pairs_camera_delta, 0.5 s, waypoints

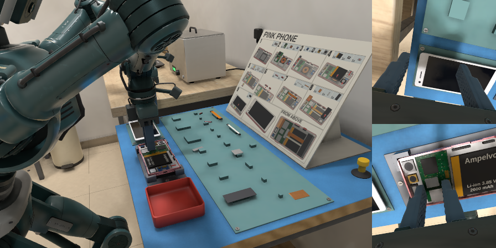R -96 51 753, 8 91 40, 31 36 -88, 23. L -115 -76 949, 9 91 41, 31 36 -88, 66. Base. Camera 376, -9 -91 -40

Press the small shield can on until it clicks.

R: position x=+0 y=-5 z=-2 rotation rx=+0.0 ry=+0.0 rz=+0.0 grip=-23 | L: position x=+0 y=+0 z=+0 | base forward=+0 left=+0 turn_left=+0.0
